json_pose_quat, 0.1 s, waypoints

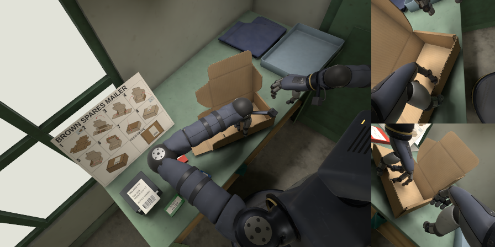R 434 -170 937, 12 7 -99, 84 53 14, 44, tips 15 18 125, 21 76 125, 4 79 125, -12 80 122, -27 78 110. L 415 10 862, -28 16 -95, -75 58 32, 46, tips 19 -24 125, 26 -57 125, 3 -113 126, -9 -30 99, -23 -45 98. Camera 69 321 1712, 51 -11 -86, -43 -89 -14
{"right": {"position": [0.434, -0.170, 0.937], "rotation": [0.036, 0.483, 0.873, 0.061], "gripper": 0.044, "thumb": [0.015, 0.018, 0.125], "index": [0.021, 0.076, 0.125], "middle": [0.004, 0.079, 0.125], "ring": [-0.012, 0.080, 0.122], "little": [-0.027, 0.078, 0.110]}, "left": {"position": [0.415, 0.010, 0.862], "rotation": [0.093, 0.437, -0.884, -0.135], "gripper": 0.046, "thumb": [0.019, -0.024, 0.125], "index": [0.026, -0.057, 0.125], "middle": [0.003, -0.113, 0.126], "ring": [-0.009, -0.030, 0.099], "little": [-0.023, -0.045, 0.098]}}

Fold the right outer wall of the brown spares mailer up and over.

{"right": {"position": [0.433, -0.170, 0.937], "rotation": [0.036, 0.481, 0.874, 0.060], "gripper": 0.041, "index": [0.021, 0.073, 0.125], "middle": [0.004, 0.074, 0.125], "ring": [-0.012, 0.075, 0.122], "little": [-0.027, 0.076, 0.110]}, "left": {"position": [0.419, 0.017, 0.889], "rotation": [0.092, 0.434, -0.885, -0.138], "gripper": 0.054, "thumb": [0.017, -0.018, 0.124], "index": [0.025, -0.065, 0.124], "middle": [0.003, -0.110, 0.126], "ring": [-0.011, -0.044, 0.109], "little": [-0.024, -0.054, 0.103]}}
